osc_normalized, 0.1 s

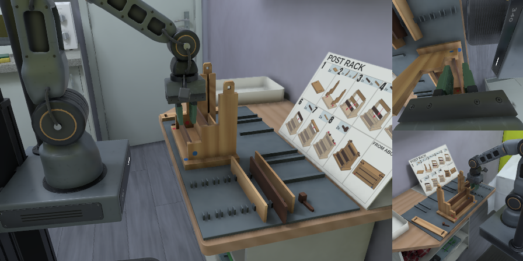R 356 32 153, 0 -1 -100, -99 -10 0, 22. Base. Camera 307 -706 457, 9 90 -42, 99 -11 -2

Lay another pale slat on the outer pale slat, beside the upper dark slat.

[0.021, -0.136, -0.027, 0.000, 0.000, 0.000, 0.53, 0.000, 0.000, 0.000]
